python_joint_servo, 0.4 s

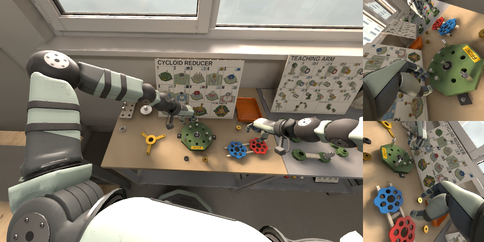R joints 146 38 2 122 -3 -4 -71, 452 -227 121, 0 1 -100, 71 71 1, 26, tips 13 12 105, 12 66 105, 5 36 62, -9 34 56. L joints 115 31 41 110 11 2 -74, 489 64 79, 3 -5 -100, -52 85 -6, 20, tips 12 -23 104, 20 -55 106, 5 -55 105, -8 -33 55. Torso joints 647. Base. Head 12 56. Camera 124 14 637, 54 12 -83, 21 -98 0
right.servo_j([2.548, 0.665, 0.027, 2.131, -0.060, -0.077, -1.234])
right.gripper.move(0.026)
right.move_thumb(0.013, 0.012, 0.105)
right.move_index(0.012, 0.066, 0.105)
right.move_middle(0.005, 0.036, 0.062)
right.move_ring(-0.009, 0.034, 0.056)
left.servo_j([2.012, 0.544, 0.715, 1.911, 0.199, 0.030, -1.286])
left.gripper.move(0.020)
left.move_thumb(0.012, -0.023, 0.104)
left.move_index(0.020, -0.055, 0.106)
left.move_middle(0.005, -0.055, 0.105)
left.move_ring(-0.008, -0.033, 0.055)
torso.move(0.647)
base.move(0.000, 0.000, 0.000)
head.move(0.213, 0.981)

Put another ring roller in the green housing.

right.servo_j([2.551, 0.665, 0.027, 2.131, -0.059, -0.079, -1.233])
right.move_thumb(0.013, 0.011, 0.105)
left.servo_j([2.113, 0.718, 0.647, 1.863, 0.265, -0.080, -1.302])
left.move_index(0.020, -0.056, 0.106)
left.move_middle(0.005, -0.056, 0.105)
torso.move(0.646)
